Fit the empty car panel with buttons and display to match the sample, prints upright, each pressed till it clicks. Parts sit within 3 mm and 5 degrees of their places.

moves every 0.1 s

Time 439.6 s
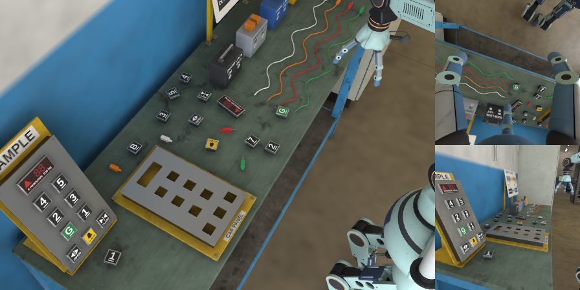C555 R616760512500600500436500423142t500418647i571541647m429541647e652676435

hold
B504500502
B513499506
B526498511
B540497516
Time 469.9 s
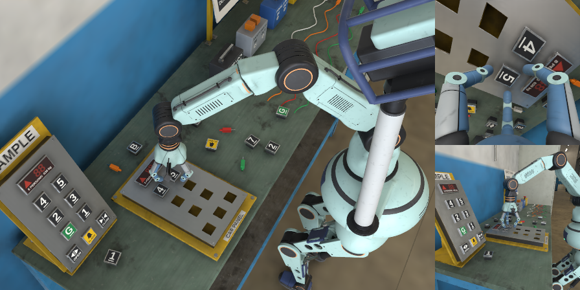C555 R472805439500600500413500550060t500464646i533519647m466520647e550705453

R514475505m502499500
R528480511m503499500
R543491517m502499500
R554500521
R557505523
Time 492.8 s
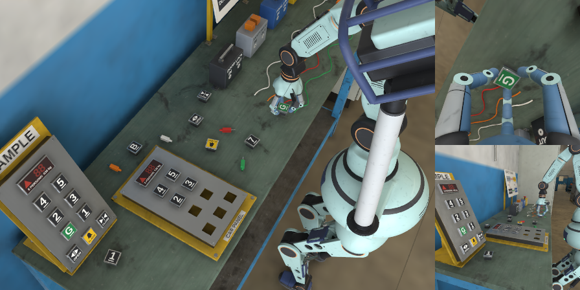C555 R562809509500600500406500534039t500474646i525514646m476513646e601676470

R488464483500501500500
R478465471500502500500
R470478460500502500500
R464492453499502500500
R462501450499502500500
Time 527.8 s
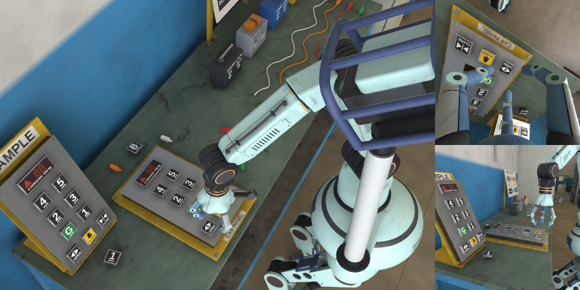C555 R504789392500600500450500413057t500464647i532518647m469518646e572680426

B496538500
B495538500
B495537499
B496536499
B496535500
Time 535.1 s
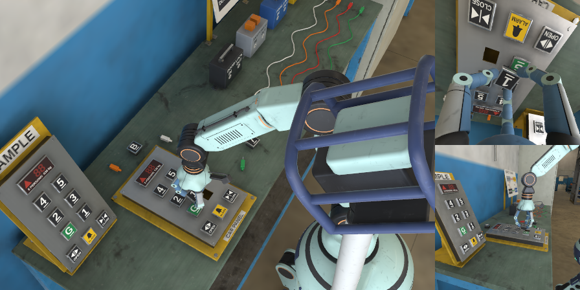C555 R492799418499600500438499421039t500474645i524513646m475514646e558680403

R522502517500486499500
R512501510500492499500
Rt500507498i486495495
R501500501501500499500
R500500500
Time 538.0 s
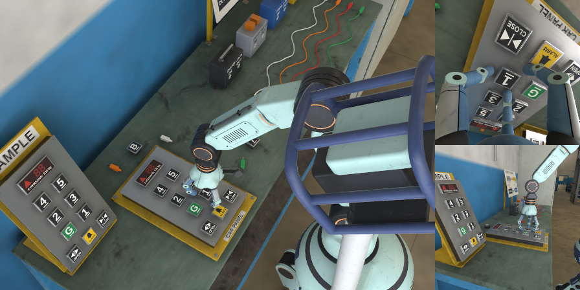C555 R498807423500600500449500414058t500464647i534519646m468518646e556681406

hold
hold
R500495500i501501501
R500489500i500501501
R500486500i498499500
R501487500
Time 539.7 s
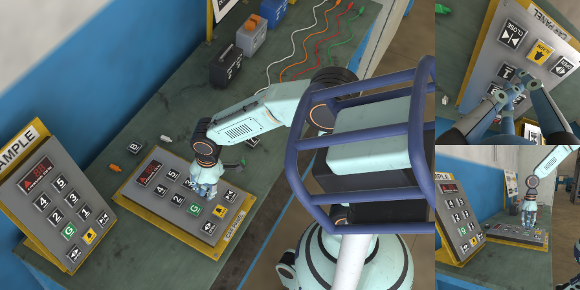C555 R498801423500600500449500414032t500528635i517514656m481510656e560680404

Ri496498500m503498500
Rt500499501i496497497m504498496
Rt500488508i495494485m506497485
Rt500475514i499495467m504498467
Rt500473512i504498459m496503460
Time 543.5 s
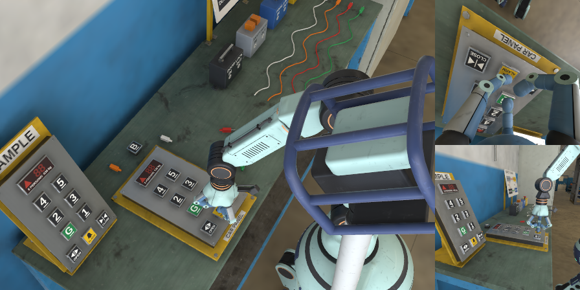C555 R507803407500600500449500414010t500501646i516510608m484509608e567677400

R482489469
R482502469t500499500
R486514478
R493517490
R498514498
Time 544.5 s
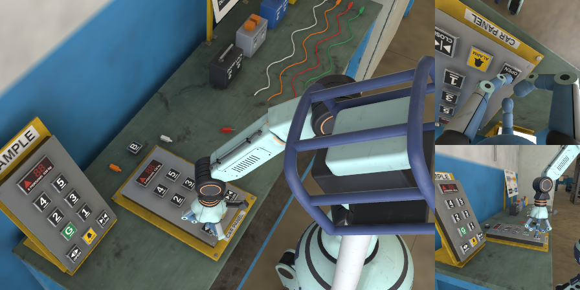C555 R500804396500600500449500414010t500501646i516510608m484509608e562678398

R477490535t500498501
R476503534
R481513526t500501499
R491517513t500501499
R498515504
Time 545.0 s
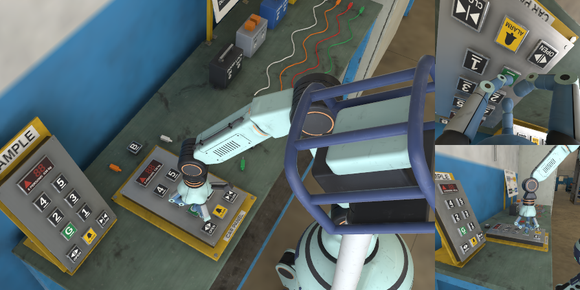C555 R491806410500600500449500414012t500504644i516510608m484509608e553682402

R499512500
R498508498
R498498498t500493505
R500489501t500492505
R510486518t500493505
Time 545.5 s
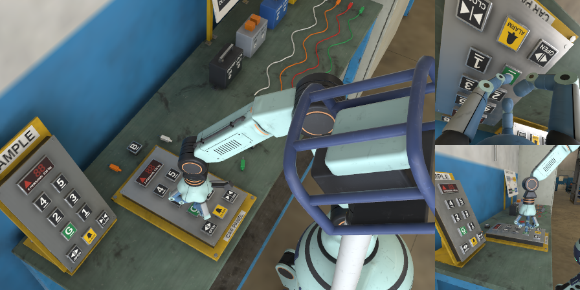C555 R491803411500600500449500414010t500499647i516510608m484509608e555682402

R521490533t500499501
R521502533t500502499
R514514523
R506517511
R502515504
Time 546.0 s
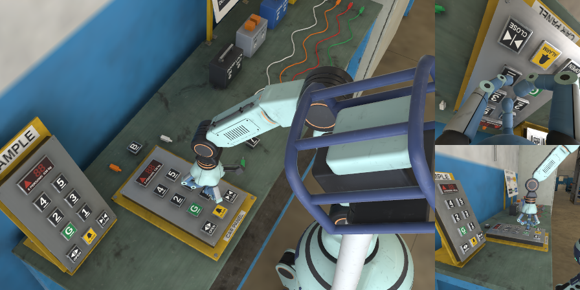C555 R499806424499600500449500414012t500504644i516510608m484509608e558681406

R500512500
R499508498
R498499497
R495489499t500493506
R482486509t500493505
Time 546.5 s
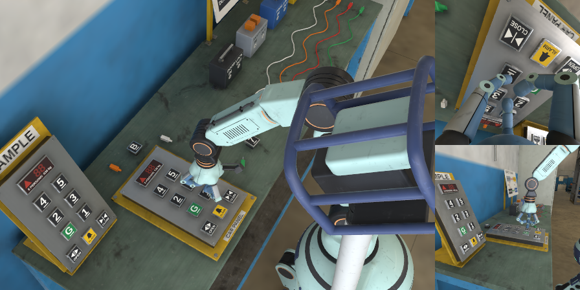C555 R497803425500600500449500414009t500500647i516510608m484509608e558681405

R469490518t500497502
R469503519t500500499
R478514513t500502499
R489517506
R497514502
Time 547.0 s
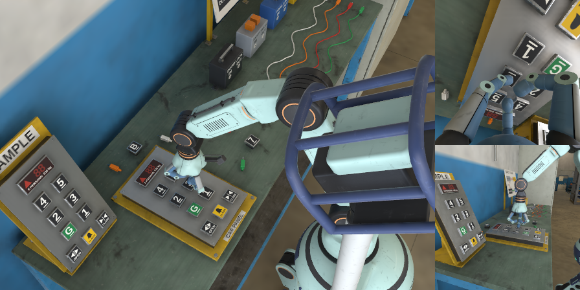C555 R486806432500600500449500414012t500504644i516510608m484509608e548686410

R499512500t500497502
R498511498t500494504
Rt500493504
Rt500492505
Rt500492506
hold
R498508497t500492506
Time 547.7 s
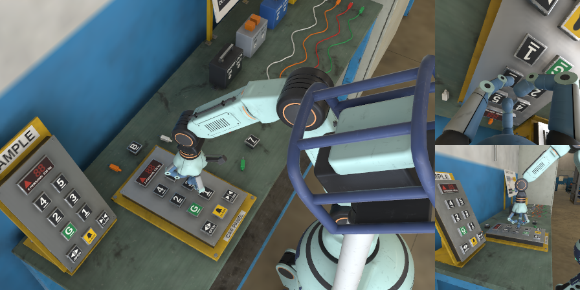C555 R486806432499600500449500414012t500505643i516510608m484509608e548686410

R497499497t500490507
R496490494t500489507
R488487481t500490506
R481490467t500499501
R481502467t500505497
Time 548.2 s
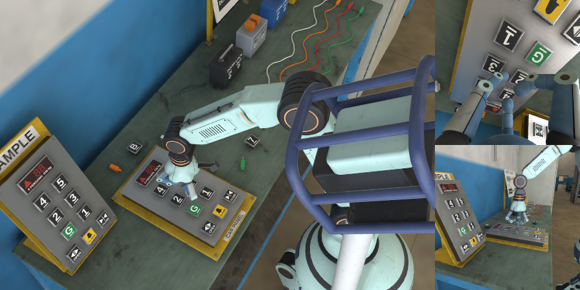C555 R480802422500600500449500414013t500495650i516510608m484509608e548686407

R486514476
R492517488t500504497
R498515497
R500513499
R499510497t500499502
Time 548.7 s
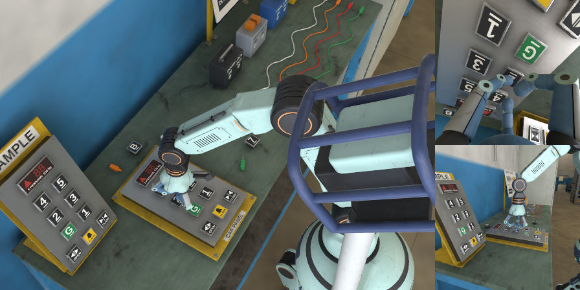C555 R478806418499600500449500414011t500503643i516510608m484509608e544688405

R498500496
R496491499t500498503
R483487510t500497503
R470489520t500499501
R470503519
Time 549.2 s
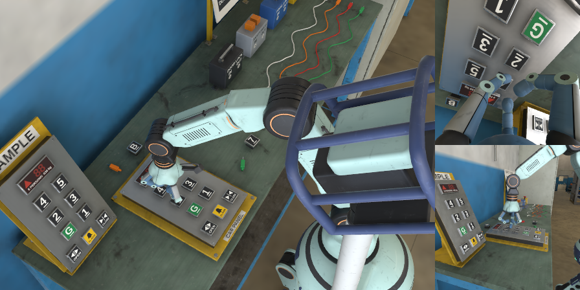C555 R471802422500600500449500414010t500500647i516510608m484509608e541690407

R478514513
R489517507
R497514502
R500512500
R499509499t500495503
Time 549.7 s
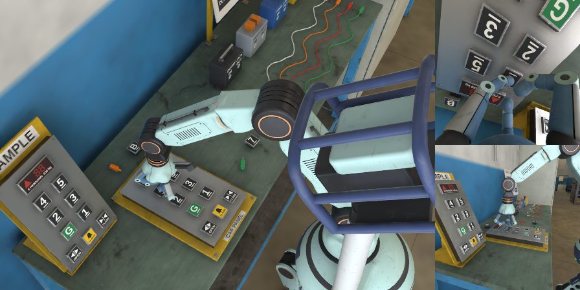C555 R465806426499600500449500414013t500505643i516510608m484509608e535695409

R498499498
R500490501t500493504
R511486518t500493504
R521489533t500499501
R521502533t500502499
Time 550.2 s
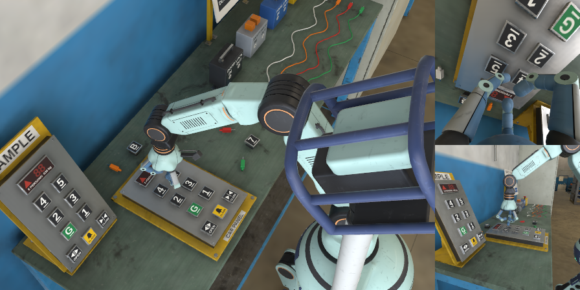C555 R470802435499600500449500414011t500498648i516510608m484509608e540692411

R513514523
R506518511
R502514503
R500511500t500497502
R499509498t500496503
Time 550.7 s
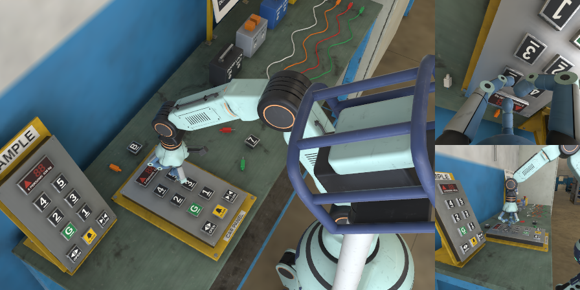C555 R473806440499600500449500414013t500505642i516510608m484509608e540693414

R499500497t500494505
R496492497t500493505
R482488500t500493505
R467488503t500498501
R460497504t500501499
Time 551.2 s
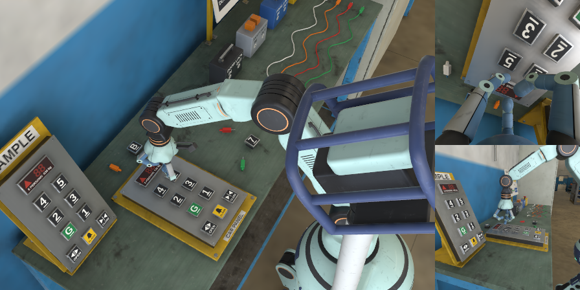C555 R463802440500600500449500414011t500498648i516510608m484509608e537695414

R460505503
R475512502
R491516501
R499516500
R501517499
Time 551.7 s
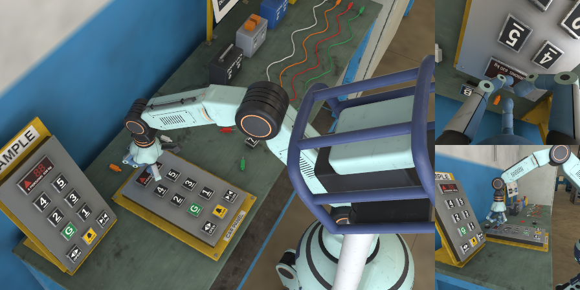C555 R455806441499600500449500414012t500504643i516510608m484509608e528703416

R500517498t500497503
Rt500494505
Rt500492507
R498514495t500491507
Rt500490508
Rt500491507
R498513495t500490508
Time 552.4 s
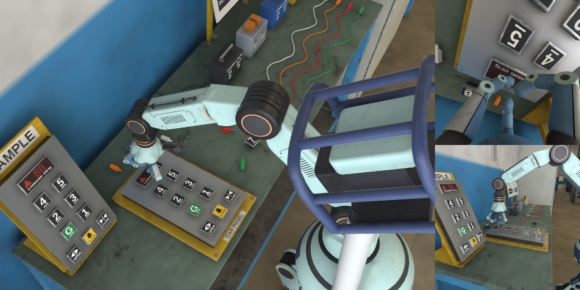C555 R455806442499600500449499414013t500505643i516510608m484509608e528703416

R498505496t500489508
R499495496t500488508
R501481497t500488507
R506466497t500491505
R518455493t500503498
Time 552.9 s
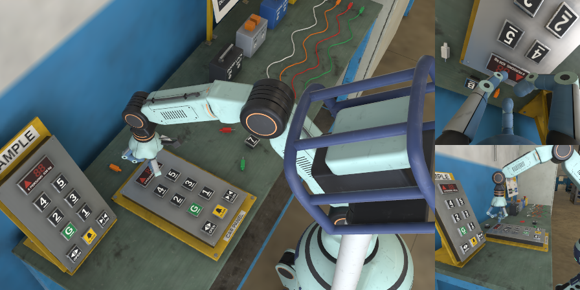C555 R456796440500600500449500414015t500492652i516510608m484509608e531700414

R532454488t500506496
R543460484t500506496
R551467481t500504498
R554472480t500502499
R556473479
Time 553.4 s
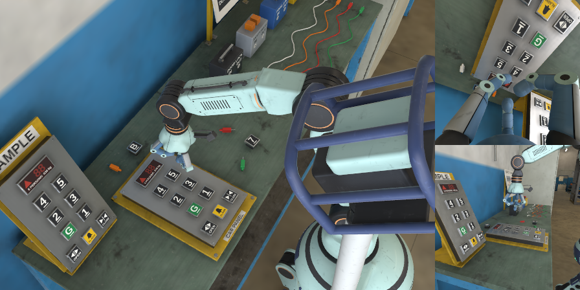C555 R481776431499600501449500414009t500500647i516510608m484509608e556682406

R556472479
R554473480
R550475481
R545478483
R533484488
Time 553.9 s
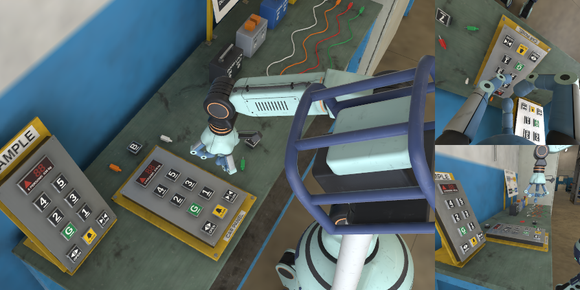C555 R508763421499600501449500414009t500500647i516510608m484509608e586673396

R520490493
R508496497
hold
hold
Rt500499500m500500501
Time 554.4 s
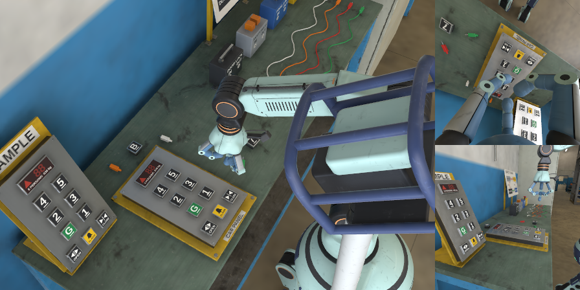C555 R511761420500600500449500414009t500500647i516510608m484509608e591673394

R501500500t500488504i503501511m497502511
Rt500461508i518510531m482510531
R500500500t500436504i540523537m460523537
Rt500440498i548528525m452528525
Rt500456491i534520508m466520508
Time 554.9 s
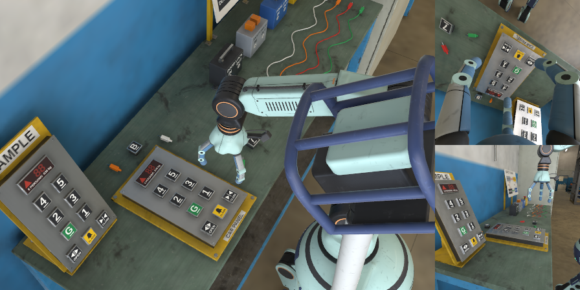C555 R511761420500600500449500414121t500433652i560535648m441534648e591673394

Rt500478493i519511499m481511499
hold
hold
hold
hold
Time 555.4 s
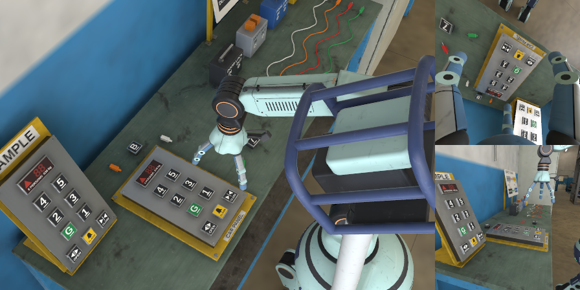C555 R511761420500600500449500414142t500418646i571541647m429541647e591673394

hold
hold
hold
hold
hold
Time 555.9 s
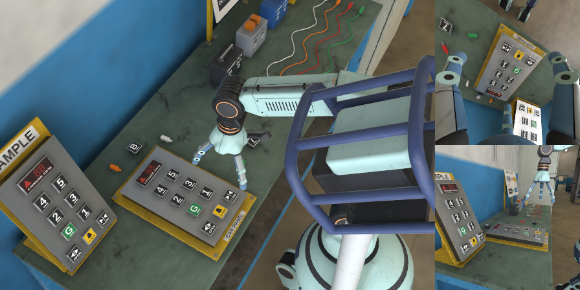C555 R511761420500600500449500414142t500418646i571541647m429541647e591673394

hold
hold
hold
hold
hold
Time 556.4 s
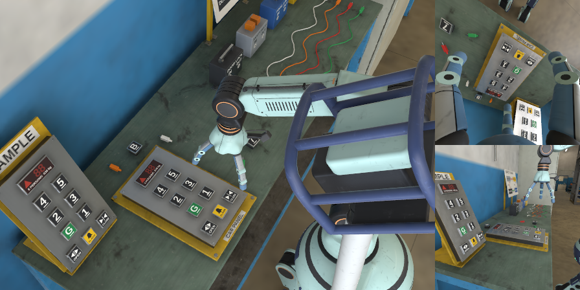C555 R511761420500600500449500414142t500418646i571541647m429541647e591673394

done
